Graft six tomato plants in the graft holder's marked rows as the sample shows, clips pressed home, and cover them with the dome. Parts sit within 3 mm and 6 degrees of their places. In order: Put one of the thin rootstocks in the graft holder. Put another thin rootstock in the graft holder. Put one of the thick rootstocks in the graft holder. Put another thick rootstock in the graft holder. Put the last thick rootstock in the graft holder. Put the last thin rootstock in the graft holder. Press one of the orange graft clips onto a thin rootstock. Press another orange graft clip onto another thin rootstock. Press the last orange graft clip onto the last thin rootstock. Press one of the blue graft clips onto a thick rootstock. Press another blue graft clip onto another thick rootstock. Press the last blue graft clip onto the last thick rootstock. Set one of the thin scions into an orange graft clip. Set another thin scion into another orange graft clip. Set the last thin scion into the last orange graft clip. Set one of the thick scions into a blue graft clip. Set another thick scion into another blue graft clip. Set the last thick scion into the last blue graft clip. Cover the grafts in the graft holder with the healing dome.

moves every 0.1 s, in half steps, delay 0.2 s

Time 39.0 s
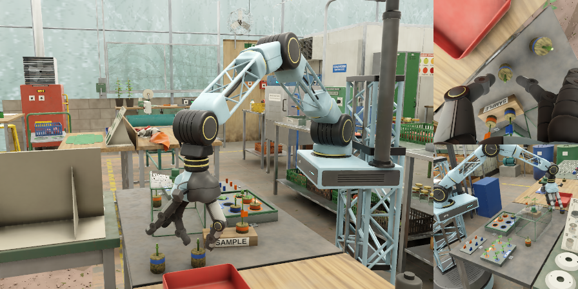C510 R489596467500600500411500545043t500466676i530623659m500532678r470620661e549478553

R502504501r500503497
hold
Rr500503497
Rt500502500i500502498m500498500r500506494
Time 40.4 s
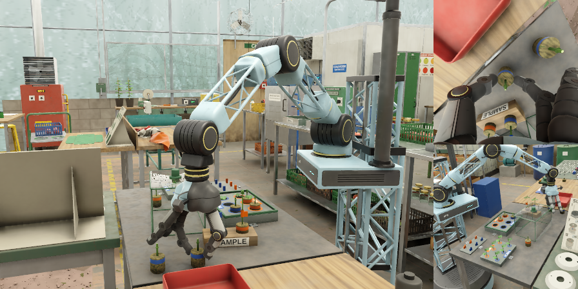C510 R489601467500600500411500545030t500471676i530618663m500525678r470618663e548480552

R500484500i500495503r500492505
R500464500i500494504r500494504
R500432503i500492505r500495503
R503408507500502500500r500494504
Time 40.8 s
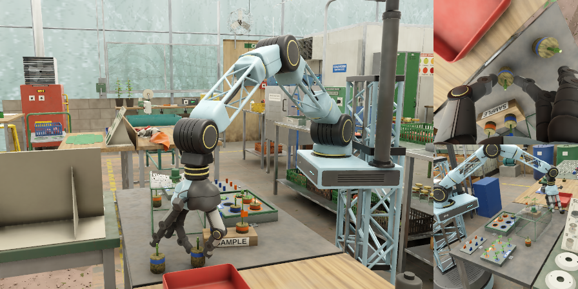C510 R489599467500600500411500545030t500472676i530609669m500525678r470608670e549480552

R502392514500506500500
R504390525500510500500
R507394539501516498500i500498501m500488496r500499500
R513402555501522498500
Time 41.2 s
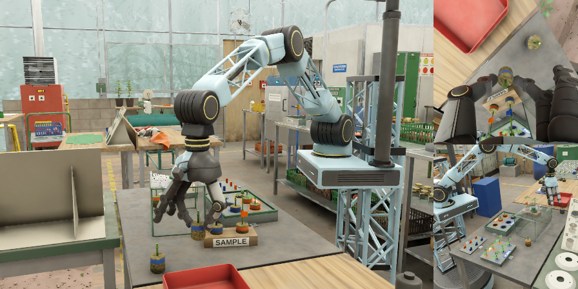C510 R490580469500600499412500548030t500472676i530603673m500525678r470603673e552472556

R516420572501528498500
R520436587500530500500i500498501r500497501
R520456600501532498500
R523472607501532498500r500496502
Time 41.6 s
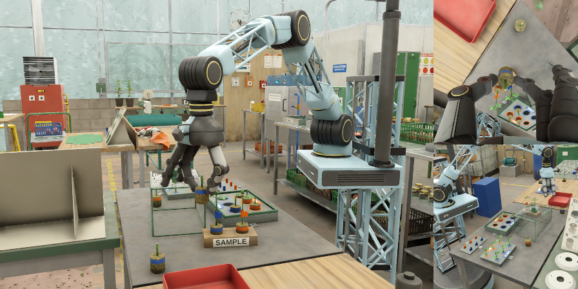C510 R492562481500600499421501561030t500472676i530601674m500525678r470602673e559459566

R522490611503530500500i500498500r500496502
R524500612503528500500
R524510612501528498500i500498501
R522516611501528498500i500497501r500498500
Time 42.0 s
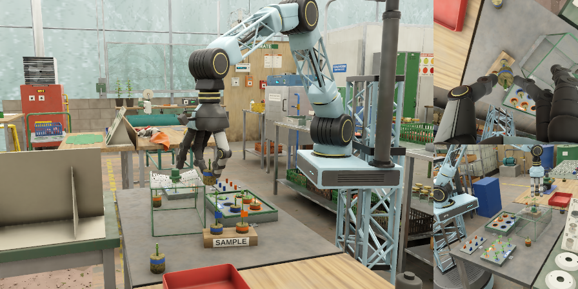C510 R497557502500600499436500577030t500472676i530598675m500525678r470597676e568445580

R524522609503528500500
R525526608503528500500
R524530605500528500500
R521534605500530500500
